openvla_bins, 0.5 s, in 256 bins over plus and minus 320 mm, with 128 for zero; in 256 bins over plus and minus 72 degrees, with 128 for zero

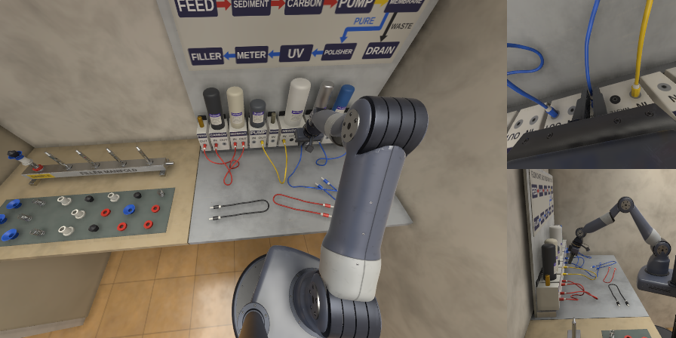R 234 -122 821, -4 26 96, -100 7 -6, 9. Base. Head 23 54. Camera 678, 0 -58 -81

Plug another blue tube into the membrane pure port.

127 123 130 129 128 128 1 128 128 128 128 128
